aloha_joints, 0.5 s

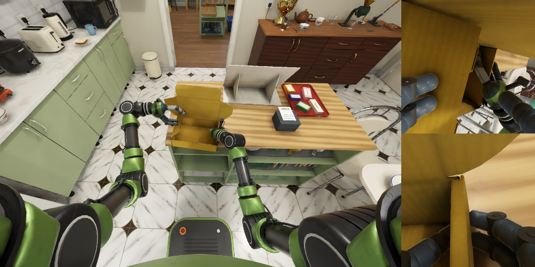R joints -10 2 105 32 -55 84, 643 -108 35, 75 -11 -65, -15 -99 0, 3, tips 0 -12 144, 12 7 146, -12 8 146. L joints 12 25 83 94 -95 109, 624 115 161, 9 -79 -61, 7 -60 80, 59, tips 0 38 145, 12 -37 146, -12 -38 146. Torso joints 590. Base. Head 0 54. Camera 105 1 745, 58 0 -81, 0 -100 0
[0.215, 0.439, 1.454, 1.648, -1.652, 1.897, 0.47, 0.000, 0.038, 0.145, 0.012, -0.037, 0.146, -0.012, -0.038, 0.146, -0.173, 0.034, 1.829, 0.555, -0.954, 1.458, 0.02, 0.000, -0.012, 0.144, 0.012, 0.007, 0.146, -0.012, 0.008, 0.146, 0.590, 0.000, 0.000, 0.000, 0.001, 0.949]

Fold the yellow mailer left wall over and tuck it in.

[0.127, 0.421, 1.412, 1.557, -1.640, 1.827, 0.46, 0.000, 0.038, 0.145, 0.012, -0.037, 0.146, -0.012, -0.036, 0.146, -0.183, 0.019, 1.814, 0.548, -0.901, 1.436, 0.00, 0.000, 0.016, 0.128, 0.012, -0.016, 0.132, -0.012, -0.017, 0.131, 0.589, 0.000, 0.000, -0.001, 0.001, 0.949]
